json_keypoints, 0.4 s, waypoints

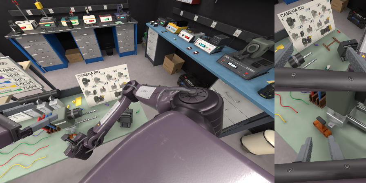R 478 138 113, 74 28 -61, 35 -94 0, 33. L 471 81 432, 34 -78 -53, -92 -38 -3, 110. Base. Camera 108 -53 745, 43 -45 -78, -72 -69 0
{"right": {"points": [389.2, 104.0, 186.7, 468.7, 162.4, 113.4, 487.2, 112.9, 113.2]}, "left": {"points": [430.4, 174.8, 495.0, 411.2, 56.5, 429.6, 531.3, 106.0, 434.0]}, "base": [0.0, 0.0, 0.000]}

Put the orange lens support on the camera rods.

{"right": {"points": [448.7, 42.9, 168.8, 496.3, 131.0, 97.6, 534.3, 94.4, 97.4]}, "left": {"points": [430.6, 174.6, 495.1, 411.4, 56.5, 429.6, 531.5, 106.0, 434.1]}, "base": [-0.1, -0.1, 0.000]}
